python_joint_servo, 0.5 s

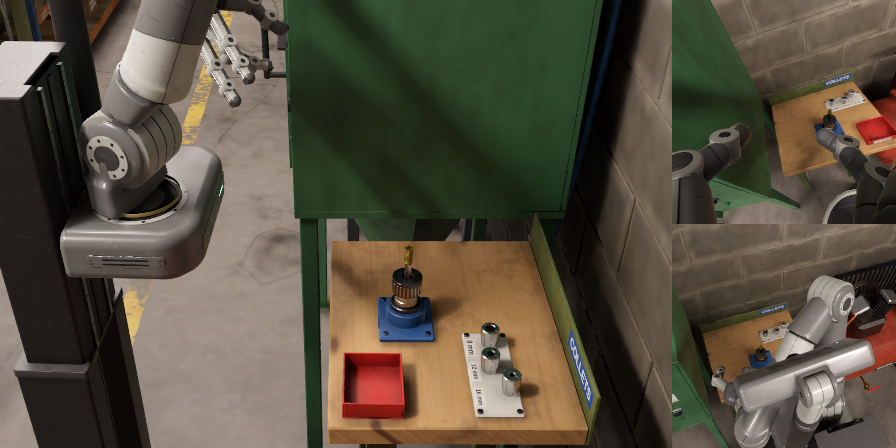R joints 19 28 134 143 -113 131 -161, 237 254 480, 87 -1 -50, -17 -95 -27, 74, tips 0 -50 176, 30 125 157, 0 47 178, -30 125 157. Torso joints 906. Camera 420 -1082 1028, -4 82 -56, 100 5 0
arm.servo_j([0.325, 0.490, 2.331, 2.494, -1.974, 2.290, -2.809])
arm.gripper.move(0.074)
arm.move_thumb(0.000, -0.050, 0.176)
arm.move_index(0.030, 0.125, 0.157)
arm.move_middle(0.000, 0.047, 0.178)
arm.move_ring(-0.030, 0.125, 0.157)
torso.move(0.906)

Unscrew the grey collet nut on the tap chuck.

arm.servo_j([0.333, 0.493, 2.295, 2.482, -1.948, 2.255, -2.720])
arm.move_middle(0.000, 0.048, 0.178)
arm.move_ring(-0.030, 0.124, 0.157)
